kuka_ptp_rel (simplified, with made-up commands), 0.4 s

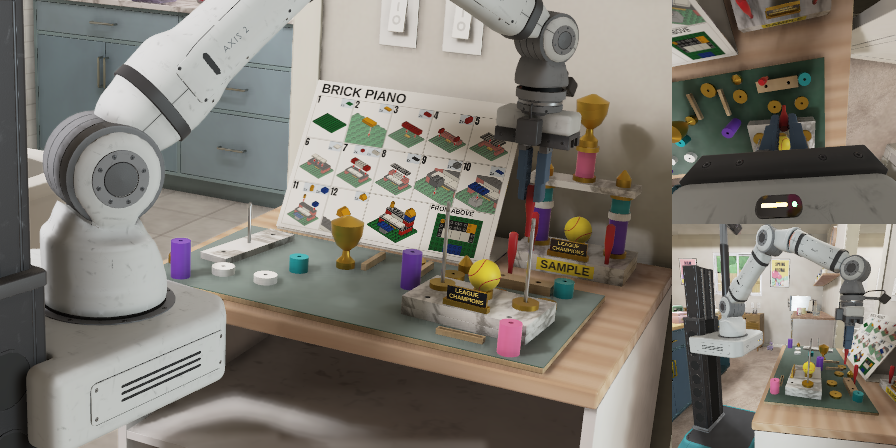R joints 25 41 76 0 62 151, 642 -268 168, 1 0 -100, 8 -100 0, 13. Torso joints 485. Base. Camera -814 -917 568, 79 54 -28, 57 -82 5

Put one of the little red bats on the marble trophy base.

PTP_REL {A1 0.74, A2 -12.80, A3 17.57, A4 0.02, A5 -4.75, A6 -0.75}
GRIP(8.3)
